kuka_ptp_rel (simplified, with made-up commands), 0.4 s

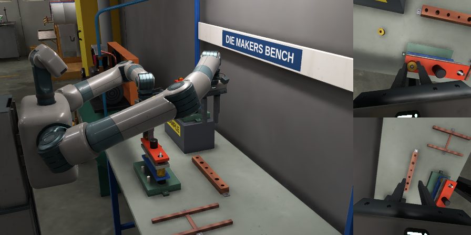R joints 112 18 -95 71 -71 98 -42, 683 -88 278, 0 0 -100, -99 -12 0, 43. L joints 101 31 -84 124 -76 94 -68, 461 97 172, 0 0 -100, 32 -95 0, 33. Torso joints 669. Base. Camera 90 -1334 832, 31 88 -36, 94 -34 -2

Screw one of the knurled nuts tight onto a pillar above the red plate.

R: PTP_REL {A1 -0.04, A2 0.03, A3 -0.01, A4 0.08, A5 -0.03, A6 -0.06, A7 0.04}
L: PTP_REL {A1 -2.78, A2 -0.33, A3 3.26, A4 0.12, A5 -0.95, A6 2.81, A7 -44.51}
L: GRIP(22.4)
